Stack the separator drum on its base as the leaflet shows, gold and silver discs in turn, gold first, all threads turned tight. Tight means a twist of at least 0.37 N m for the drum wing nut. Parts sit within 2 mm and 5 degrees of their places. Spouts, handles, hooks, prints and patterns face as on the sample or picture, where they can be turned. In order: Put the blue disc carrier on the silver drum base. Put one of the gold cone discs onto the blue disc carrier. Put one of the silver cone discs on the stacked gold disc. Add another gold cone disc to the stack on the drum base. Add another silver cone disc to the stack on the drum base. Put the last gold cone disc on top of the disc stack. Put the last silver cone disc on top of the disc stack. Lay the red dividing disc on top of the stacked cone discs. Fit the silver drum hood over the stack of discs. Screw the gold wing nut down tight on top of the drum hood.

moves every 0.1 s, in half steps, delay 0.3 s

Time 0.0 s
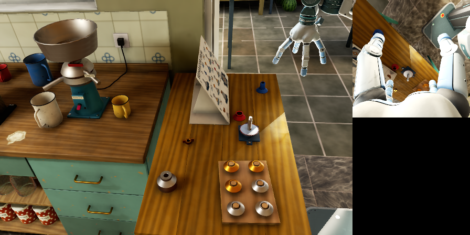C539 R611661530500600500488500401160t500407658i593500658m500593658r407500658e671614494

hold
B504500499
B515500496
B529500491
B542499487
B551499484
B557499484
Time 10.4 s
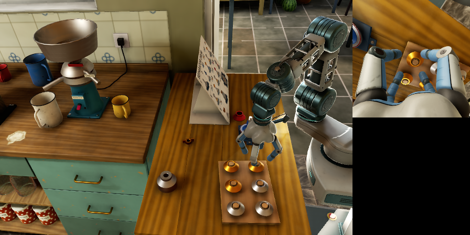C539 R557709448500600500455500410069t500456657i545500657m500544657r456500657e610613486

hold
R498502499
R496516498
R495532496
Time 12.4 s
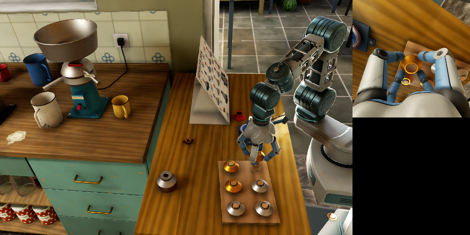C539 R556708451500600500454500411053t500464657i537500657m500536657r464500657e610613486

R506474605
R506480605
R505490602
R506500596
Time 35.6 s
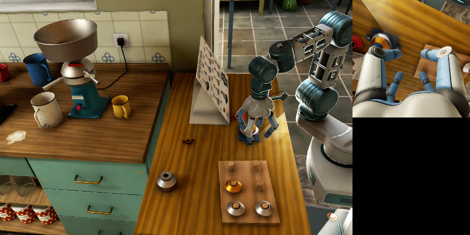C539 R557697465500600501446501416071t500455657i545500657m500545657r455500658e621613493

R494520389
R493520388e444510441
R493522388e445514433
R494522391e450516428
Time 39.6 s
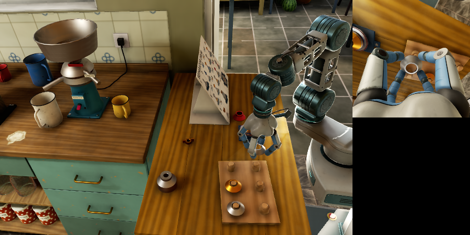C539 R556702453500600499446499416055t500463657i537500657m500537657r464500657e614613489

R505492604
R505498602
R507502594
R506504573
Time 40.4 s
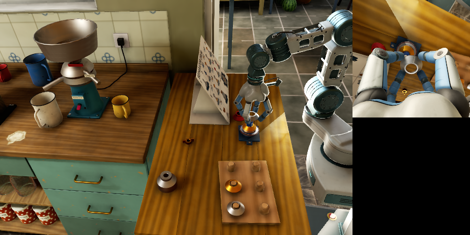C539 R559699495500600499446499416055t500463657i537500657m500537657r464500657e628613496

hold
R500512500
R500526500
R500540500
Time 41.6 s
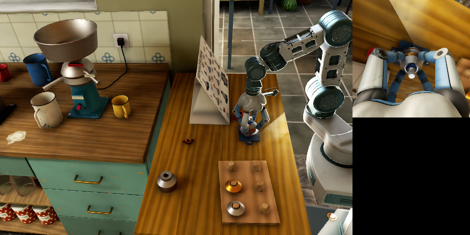C539 R559714498500600500446500416055t500463657i537500657m500537657r464500657e622613496

R500498500t500495500i505500500m500505500r495500500
R500484500t500493500i507500500m500507500r492500500
R500464500t500495500m500505500r494500500
R500436500i503500500e530498507
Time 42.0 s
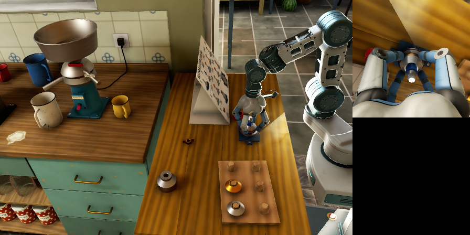C539 R559716498500600500446500416059t500461657i539500657m500539657r462500658e621613496

R497418492
R489426466
R473450434
R465476411
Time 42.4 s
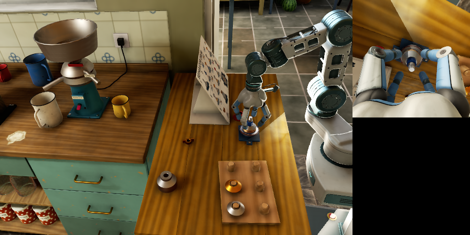C539 R559706498500600500446500416070t500455657i545500657m500544657r455500658e625613496

R464492402500502500500
R463502399
R461508400498502499500
R461512400498502499500
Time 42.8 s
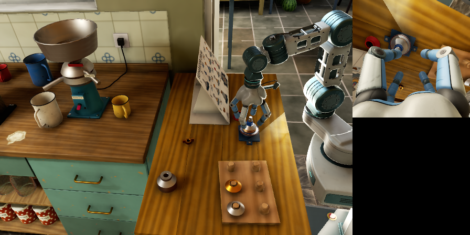C539 R554697483500600500445500416070t500455657i545500657m500544657r455500658e624613495

R462516401
R464520402
R463524403499502502500
R463526403
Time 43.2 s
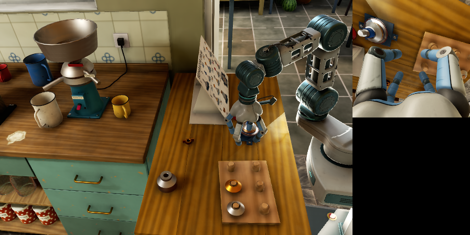C539 R546699462501600500444501417070t500455657i545500657m500545657r455500658e611613489

R463526403
R465528409498502499500
R468530417
R477526436499502502500
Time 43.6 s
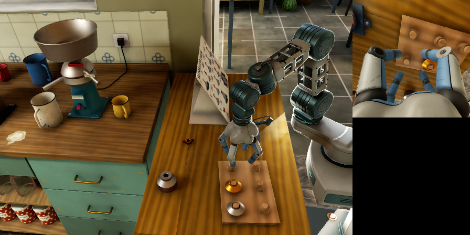C539 R538704441500600500443501418070t500455657i545500657m500545657r455500658e597615479

R485520457
R493510481
hold
R500500500
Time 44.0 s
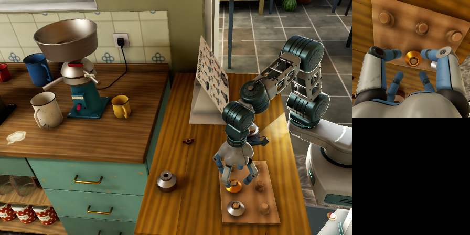C539 R532709425501600500442501419070t500455657i545500657m500545657r455500658e586619467

hold
R500502500
R499518502
R500534504
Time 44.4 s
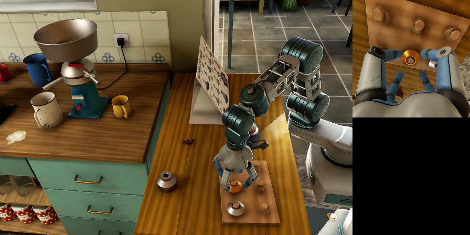C539 R531710424500600500442500419070t500455657i545500657m500545657r455500658e584619465

R500542504e492514498
R501540503t500504500i495500500m500496500r506500499
R502526501
R502512501i495500500m500496500r506500500
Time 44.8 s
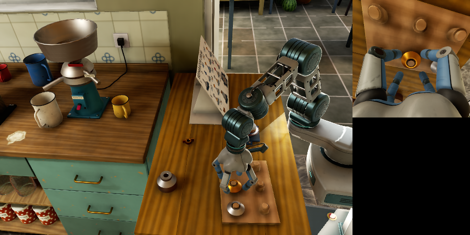C539 R531715424500600500442500419070t500455657i545500657m500545657r455500658e584620464

Rt500504500i495500500m500496500r505500500
Rt500504500i496500500m500496500r504500500
Rm500496500r503500500
R500496500t500501500i497500499r503500499
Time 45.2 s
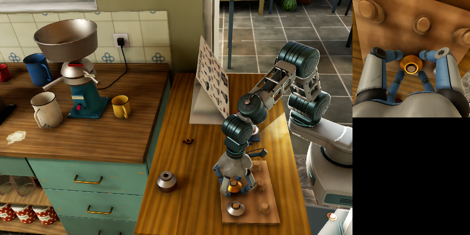C539 R531720424500600500442500419063t500459657i540500657m500541657r461500657e582622464

R500482500t500502499i493500498m500494498r507500498
R501466503t500503499i492500498m500493498r508500498
R507450519t500504499i491500498m500493498r508500498
R514440540r508500498
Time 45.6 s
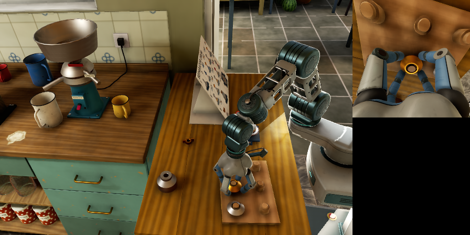C539 R531719424500600500442500419056t500463657i537500657m500538657r463500657e582622464

R525452569
R535470589
R539478600
R538478602
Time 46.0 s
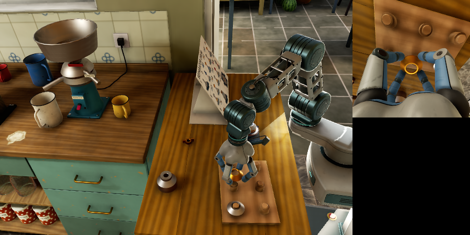C539 R534709430500600500442500419054t500464656i536500657m500537657r464500657e587619468

R537480601
R538480602
R538478602
R539478600
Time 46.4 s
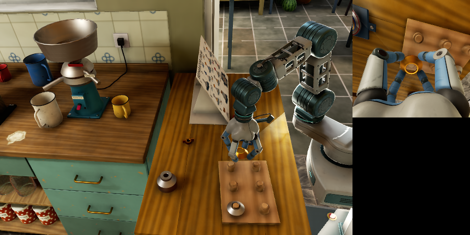C539 R541704451500600499442499419054t500464656i536500657m500537657r464500657e600615481

R539484600
R538488602
R538494599
R535502591
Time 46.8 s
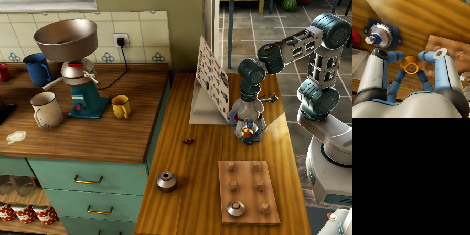C539 R550699473500600499442499419054t500464656i536500657m500537657r464500657e615613491

R526504572
R518504551
R509502524
R501500507
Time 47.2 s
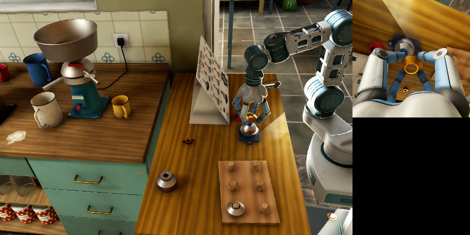C539 R558699493500600499442499419054t500464656i536500657m500537657r464500657e626613495

hold
hold
R500512500
R500524500
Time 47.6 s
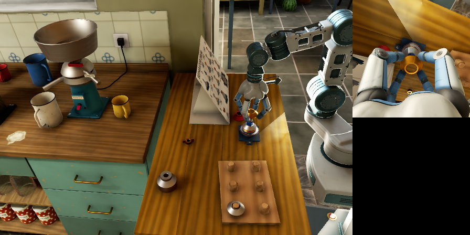C539 R559699498500600500442500419054t500464656i536500657m500537657r464500657e628613496

R500538500
R501546498
R501548498
R500544500
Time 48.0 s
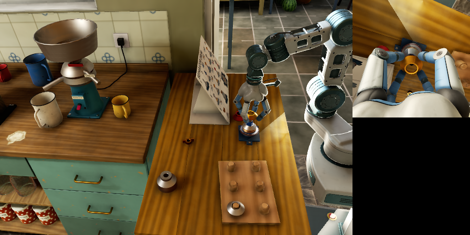C539 R559702498500600500442500419054t500464656i536500657m500537657r464500657e627613496

R500536500
R500524500t500502500i494500498m500495499r506500499
R500514500t500501500i498500500m500498500r502500500
Rt500499500i501500500m500501500r499500500
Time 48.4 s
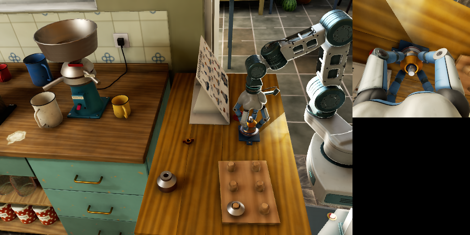C539 R559712498500600500442500419054t500464656i536500657m500537657r464500657e623613496

R500502500t500497500i503500500m500503500r497500500
R500498500t500495500i505500500m500505500r495500500
R500484500t500492500i509500500m500507500r492500500
R500464500t500494500i507500500
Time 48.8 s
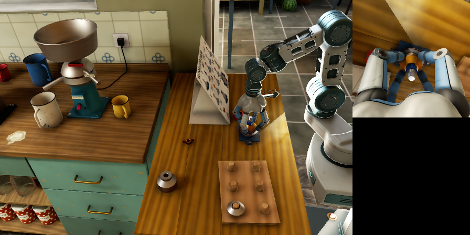C539 R559715498500600500442500419056t500463657i537500658m500538657r463500657e621613496

R500438500i504500500r496500500
R497420492
R488430464t500500501
R479454431
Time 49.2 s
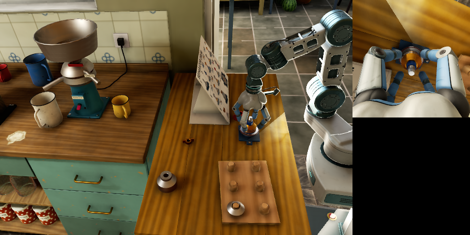C539 R559710498500600500442500419070t500456657i545500658m500544657r456500658e623613496

R472478409
R469492402
R468500399
R468502399
